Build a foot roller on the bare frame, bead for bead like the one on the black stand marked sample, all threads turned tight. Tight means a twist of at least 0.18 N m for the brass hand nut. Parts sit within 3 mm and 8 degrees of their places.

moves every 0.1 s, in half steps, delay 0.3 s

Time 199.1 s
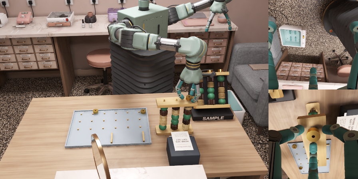C534 R559668482500600500451500413041t500471647i525514646m476514647e495609513 L622634614500600500421500439142t500582647i571459647m429459647e648603673

R498498502500442500500
hold
hold
hold
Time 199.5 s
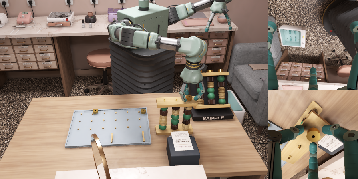C534 R559668482500600500523500403041t500471647i525514646m476514647e496607513 L622634614500600500421500439142t500582647i571459647m429459647e648603673

R496498501500504500500t500504500i497498500m504498500
R496500501500506500500t500505500m504497500
R496500501500510500500t500505500i496498500m505497500
R498498502500514498500t500505500i496498500m505497500
R498498502500532498500t500505500
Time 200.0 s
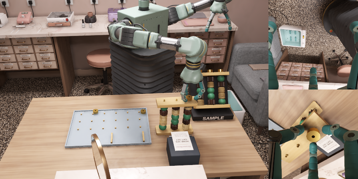C534 R560668482500600500526500404039t500472647i524514646m476514647e496607514 L622634614500600500421500439142t500582647i571459647m429459647e648603673

R498498502500554500500i496498500e506512499
R498498502500584500500t500503499i497498499m504497498
R498498502500608500500t500506497i493496496m509494495
R498500502500622500500
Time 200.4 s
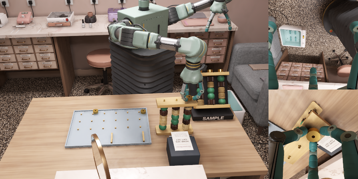C534 R560668482500600500516500401027t500479647i520511646m482511647e495607513 L622634614500600500421500439142t500582647i571459647m429459647e648603673

R498500502500628500500t500506497i493496497m509495496
R498500500500628500500t500508497i490495496m511493495
R498500500500628500500t500512495i485492493m515491492
R498500502500628500500t500514493i483491491m517489490
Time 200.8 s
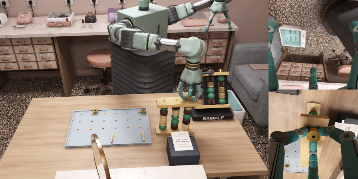C534 R559668482500600500453500412023t500481646i518510645m484510646e495609513 L622634614500600500421500439142t500582647i571459647m429459647e648603673

R498500502500630500500t500513494i484492492m516490491e506520497
R496500501500630500500t500512494
R496500499500628500500t500511495m515491492
R496500501500628500500i485493493
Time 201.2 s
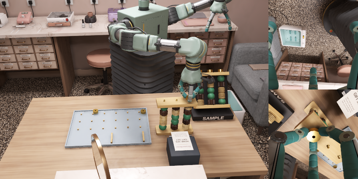C534 R560668482500600500403500476022t500481646i518510645m484509646e495611512 L622634614500600500421500439142t500582647i571459647m429459647e648603673

R496500499500628500500
R496500501500628500500
R496500499500628500500
R496500501500628500500i486493493m515492492
